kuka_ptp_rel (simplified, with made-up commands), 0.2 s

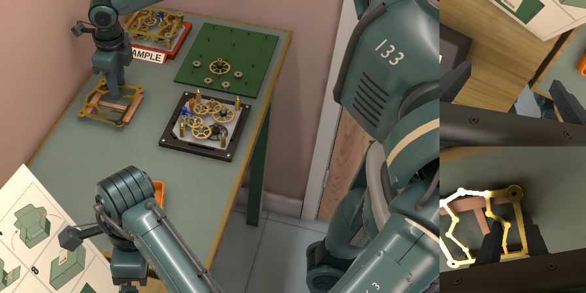R joints 75 31 -105 37 102 -67 18, 588 -366 26, -2 1 -100, -23 -97 -1, 29. L joints 57 42 -61 102 67 -100 51, 456 204 137, 0 0 -100, 0 -100 0, 110. Torso joints 502. Base. Camera 331 665 940, 1 -68 -73, -100 -3 1

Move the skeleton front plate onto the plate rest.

R: PTP_REL {A1 -0.07, A2 -0.17, A3 0.08, A4 -0.43, A5 0.06, A6 -0.08, A7 -0.27}
R: GRIP(0.0)
